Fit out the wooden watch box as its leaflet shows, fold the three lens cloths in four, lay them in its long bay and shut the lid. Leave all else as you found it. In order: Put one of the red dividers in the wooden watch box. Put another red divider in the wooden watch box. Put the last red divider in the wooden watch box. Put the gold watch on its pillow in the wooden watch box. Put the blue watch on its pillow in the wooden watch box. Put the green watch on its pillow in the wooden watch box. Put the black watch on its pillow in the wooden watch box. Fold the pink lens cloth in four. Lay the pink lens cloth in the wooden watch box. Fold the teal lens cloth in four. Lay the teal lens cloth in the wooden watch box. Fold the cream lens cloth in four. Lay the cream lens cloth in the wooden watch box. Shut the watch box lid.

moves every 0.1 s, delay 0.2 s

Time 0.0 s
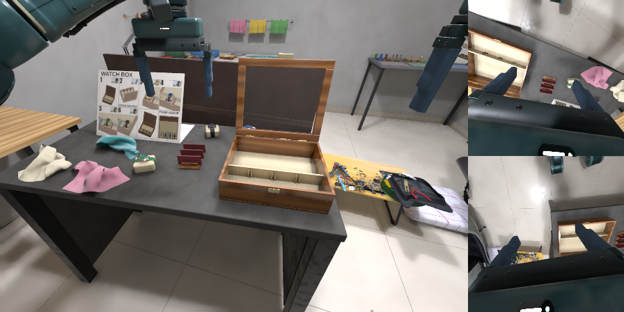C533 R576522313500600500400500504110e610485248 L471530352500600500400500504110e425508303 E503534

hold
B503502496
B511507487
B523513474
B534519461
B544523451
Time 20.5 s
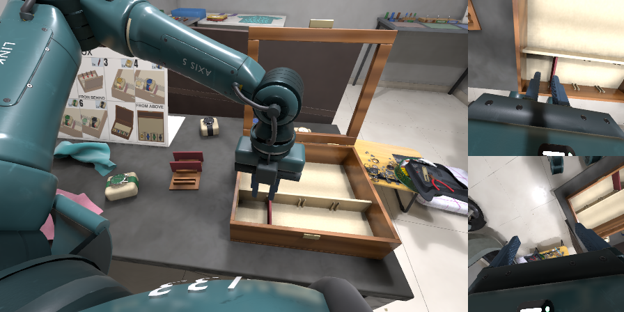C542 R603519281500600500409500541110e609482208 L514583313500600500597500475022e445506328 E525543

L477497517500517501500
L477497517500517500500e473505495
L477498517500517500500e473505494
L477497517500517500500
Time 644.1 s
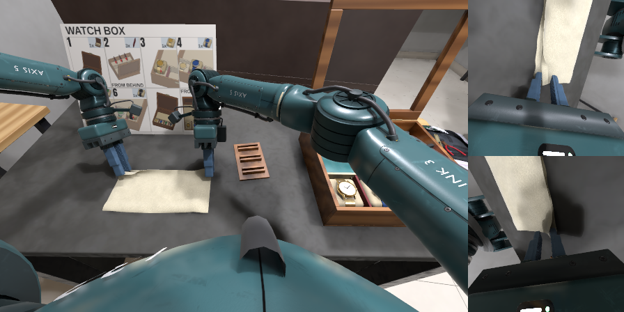C548 R485602326500586449500551586018e540544306 L429602325523583450494450414018e394513295 E506549

R500501505508501502500 L500501505508500502500
R500500505508501502500 L500500505508499501500
R501500505508500502500 L499500505508499501500
R501499505508500501500 L498499506508499501500
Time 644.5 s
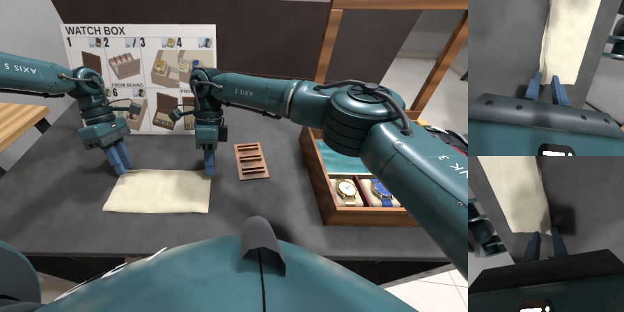C548 R485603328497591458499542591023e545543307 L429602327521588458495458409022e393511293 E506549

R501498505508500501500 L499498506508499501500
R501497505508500500500 L499497505508499500500
R502496504507500500500 L499495504507499500500
R501493503506501500500 L499494503506500500504
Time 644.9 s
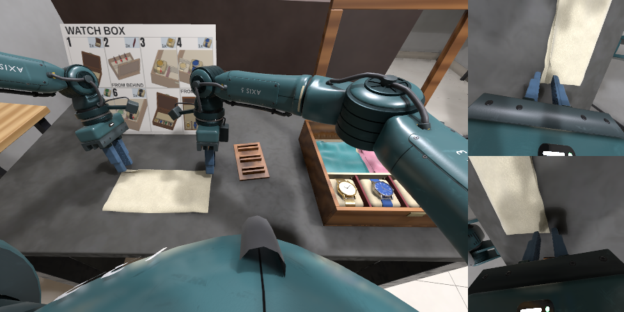C548 R485602330495595469499531595023e550540308 L429602330520593470497469405022e390509290 E506549

R501491502506501500500 L499491502506500500500
R501489501505500500504 L499489501505499500500
R501488500505500500500 L499489500505499500500
R501488500505500500500 L499489501505500500500
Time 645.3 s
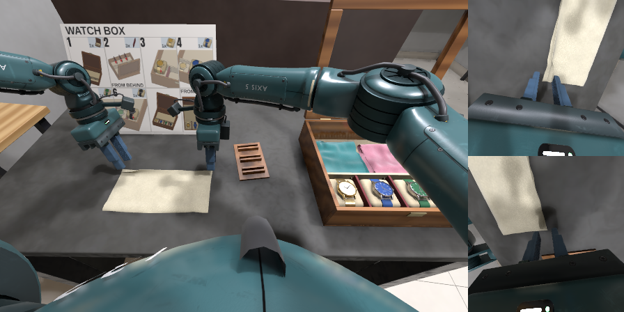C548 R486600332495598479500521598023e553537308 L428599331521596479498479402026e388507285 E506549

R501489500505500500500 L499489501504500500500
R501490500504500500500 L499490500504500500500
R501493500503500500500 L500493500503500500500
R500495500 L500495500502499500500
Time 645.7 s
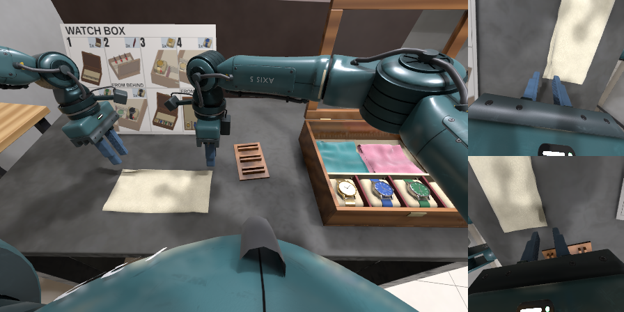C548 R486594332495599487499513599027e557532308 L427593332521597487499487401026e385505279 E506549

R500497500
R500499500500500500500 L500499500
R500500500500500500503
hold
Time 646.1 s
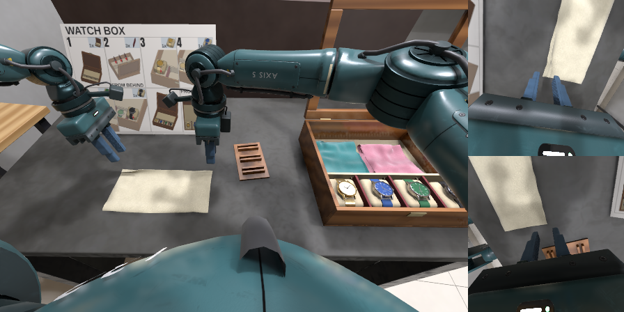C548 R486592332495599489499511599027e557531308 L427592331521597490500489401026e384504278 E506549

hold
R500500500500500500495
hold
hold
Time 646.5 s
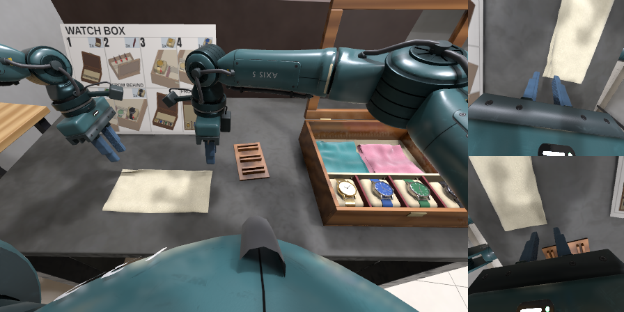C548 R486592332495599489499511599030e557531308 L427592331521597489500489401026e384504278 E506549

hold
L499500500
L498499500
L496498500500498500500
L493497499500496501500
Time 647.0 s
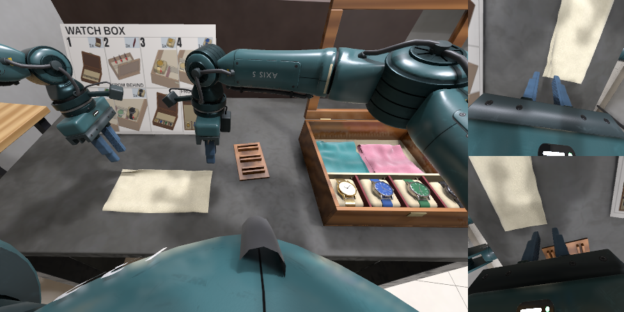C548 R486592332495599489499511599025e557531308 L427592331521597489500489401026e384504278 E506549

L490497499500495501500
L488496498500494501500e496497491
L485495498500492501500e496497489
L484494497499490501500
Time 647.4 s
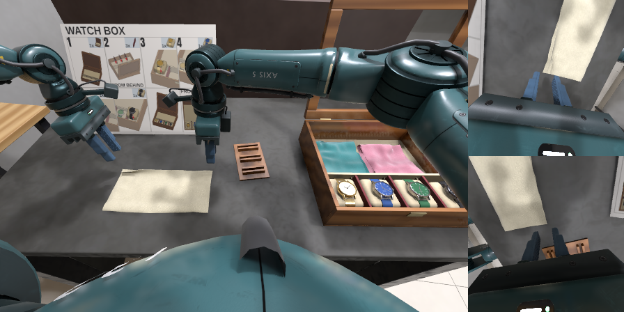C548 R486592332495599489499511599025e557531308 L425591331520597490504489401026e383504276 E506549

L482494495499489501500
L481494494499488501500
L481494493499488500500
L481495492499487500500
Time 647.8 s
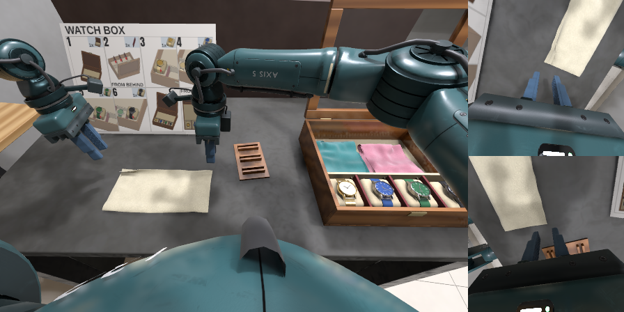C548 R486592332495599489499511599025e557530308 L418588330520598493518489402026e380504270 E506549

L481496491498486500500
L483497490497485499500
L485499489497484498500e490510481
L487501489497485497500e489515480
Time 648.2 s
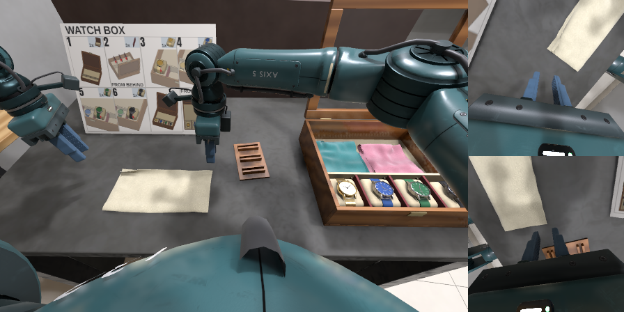C548 R486592332495599489499511599025e557530308 L410586326522597495537487408026e376506262 E506549

L490503489496485497500e490517483
L494504489495485496500e492518486
L498505489495486496500e492520486
L502506490495487495500e493522489
